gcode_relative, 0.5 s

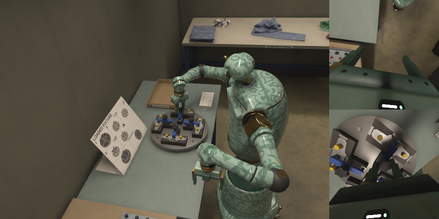R 431 -255 951, 0 0 -100, -85 -53 0, 34. L 341 451 1046, 0 0 -100, -94 34 0, 110. Base. Camera 453 1275 2126, 4 -79 -61, -100 1 -9

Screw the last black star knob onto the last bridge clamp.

T1 G91 G1 X-0.2 Y-0.3 Z-0.2 A0.0 B0.0 C-57.5 S24.4
